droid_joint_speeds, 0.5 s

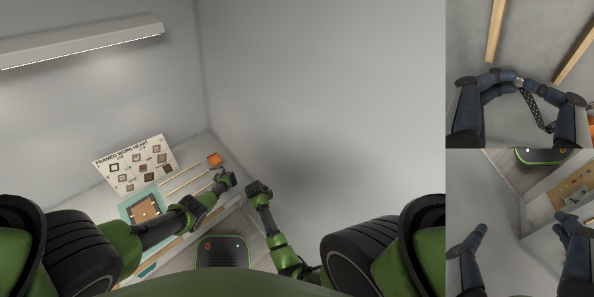R joints -15 -16 102 -39 -90 -76, 368 -219 110, 9 2 -100, -6 100 2, 111, tips 0 -65 146, 12 64 147, -12 63 146. L joints -36 22 37 -46 -64 -71, 491 13 -2, 0 0 -100, 64 77 0, 7, tips 0 13 128, 12 -12 130, -12 -11 130. Torso joints 845. Base. Head 0 55. Camera 105 -2 1018, 57 0 -82, 0 -100 0

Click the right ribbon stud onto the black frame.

[0.00, 0.00, 0.00, 0.00, 0.00, 0.00, 0.12, 0.000, 0.000, 0.000, 0.000, 0.000, 0.000, 0.000, 0.000, 0.000, 0.00, -0.05, 0.13, 0.03, -0.06, -0.07, 1.00, 0.000, 0.000, 0.000, 0.000, 0.000, 0.000, 0.000, 0.000, 0.000, 0.000, 0.000, 0.000, 0.000, 0.00, 0.00]
